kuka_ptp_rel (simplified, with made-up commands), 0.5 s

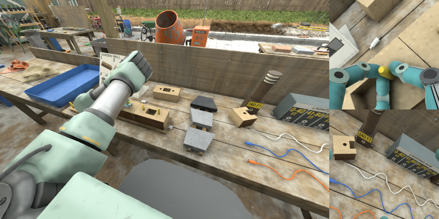R joints 115 80 -80 119 -130 92 -77, 504 -421 1186, 79 0 -62, 0 -100 0, 142, tips 0 -82 147, 71 41 147, -71 41 147. L joints 100 1 120 120 89 125 84, 498 421 917, 78 -20 -59, -26 -97 -1, 10, tips 0 16 147, 10 -6 142, -8 -7 142. Torso joints 330. Base. Head 21 44. Camera 101 27 1367, 66 25 -70, 35 -94 0

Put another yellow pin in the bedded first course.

R: PTP_REL {A1 -0.02, A2 -0.07, A3 -0.02, A4 -0.05, A5 -0.02, A6 -0.01, A7 0.01}
L: PTP_REL {A1 -0.15, A2 0.04, A3 0.04, A4 -0.14, A5 0.12, A6 -0.02, A7 0.06}
L: GRIP(8.6)
L: SET_thumb({thumb_x 0.0, thumb_y 3.5, thumb_z 1.7})
L: SET_index({index_x 0.9, index_y -2.1, index_z 1.3})
L: SET_middle({middle_x 0.8, middle_y -2.9, middle_z -0.1})
